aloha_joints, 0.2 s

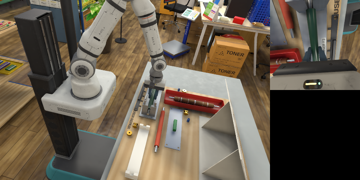R joints -18 24 135 0 21 -71, 409 112 50, 1 0 -100, -100 2 -1, 24. Torso joints 484. Base. Camera 439 -695 733, -13 77 -63, 97 23 7
[-0.310, 0.416, 2.358, 0.002, 0.362, -1.239, 0.22, 0.484, 0.000, 0.000, 0.000]

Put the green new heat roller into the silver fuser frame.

[-0.310, 0.418, 2.357, 0.002, 0.361, -1.239, 0.36, 0.484, 0.000, 0.000, 0.000]
